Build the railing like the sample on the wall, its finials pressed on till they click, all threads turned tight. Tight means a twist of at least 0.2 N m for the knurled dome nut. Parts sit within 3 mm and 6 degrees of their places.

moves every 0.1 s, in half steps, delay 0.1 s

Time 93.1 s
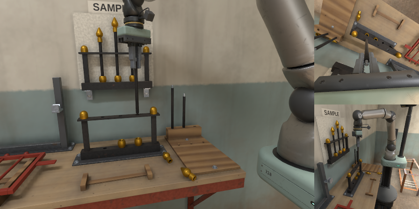C511 R481502410499600501428500430011e562439370

R500510500
R500504500
hold
hold
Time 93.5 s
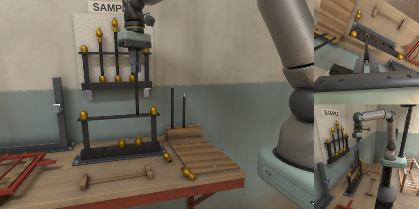C511 R481504410499600501428500430011e562439370

R500516500
R500536500
R500552500
R500560500
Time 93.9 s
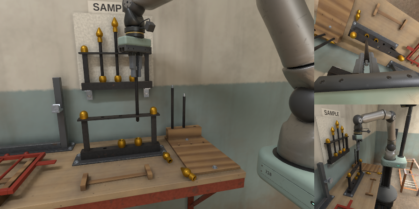C511 R481511410499600501428500430011e561439369

R500562500
R500558500
R502548499
R502538499
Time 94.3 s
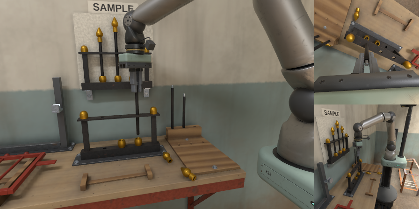C511 R481524410499600501428500430011e559441370

R500532500
R500530500
R500528500
R500526500e489506494
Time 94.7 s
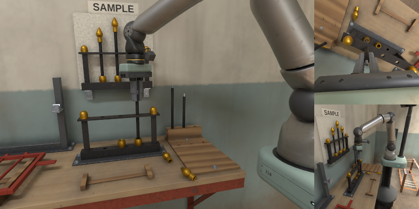C511 R481531410499600501428500430011e557442370

R500528500
R502532499
R503528501
R500518500
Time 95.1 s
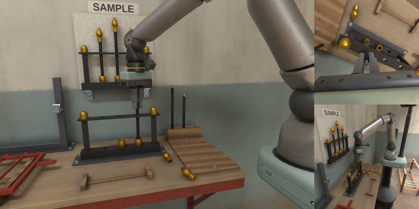C511 R481538410499600500428500430011e554443369

R500508500499500498500
hold
hold
hold
R500500500500500500513
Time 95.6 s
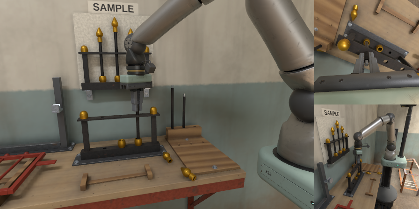C511 R481539410499600500428500430011e554444369

hold
hold
hold
R500480500
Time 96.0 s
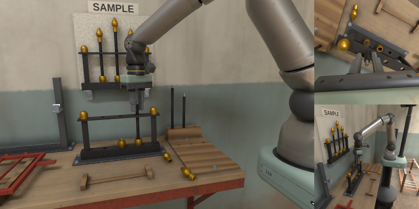C511 R481539410499600500428500430024e554444369

R500442500
R517434503502502499521
R546460509504508500500
R574488516507514501500
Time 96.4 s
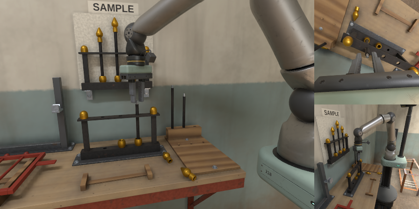C511 R484528411499600501427500431045e561440369

R593504521508518503500
R600512526511522504500
R599516533513524505500
R596516539513524505500
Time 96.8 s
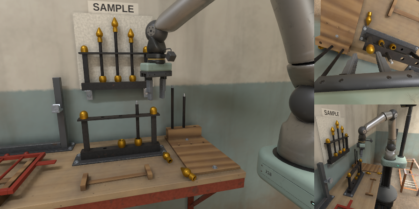C511 R504530416497600509418503443045e578433368

R593516549511524506500
R589516558511524506500
R584514567511524506500
R579516571511524506500
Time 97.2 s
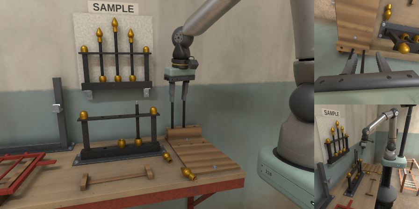C511 R524533427495598519409503460045e591430370

R575518576512522508500
R567526577510518507500
R560540576506514504500
R545560569505508502500
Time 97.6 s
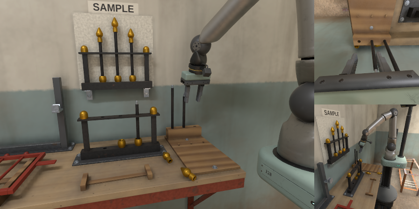C511 R541538444493596527403500474045e591430373

R529576557
R515588546
R504594538
R497584528
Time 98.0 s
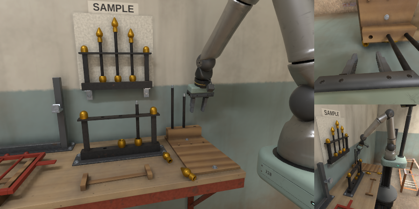C511 R546556456494596528403501476045e573436383

R496566520
R496540511
R497516503
hold
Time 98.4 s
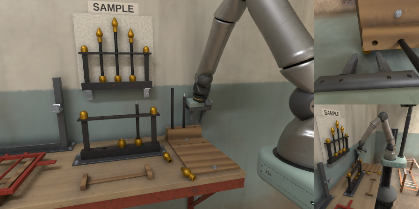C511 R546569460494596529403501476045e567441391

hold
hold
hold
R500524509
R497548517
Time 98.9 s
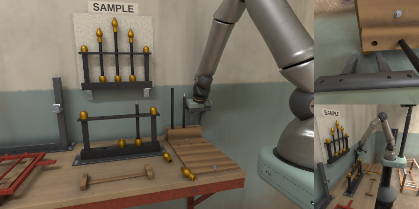C511 R546571460493596529403500476045e566441393

R496548515
R498534510
R499520507
R498510505
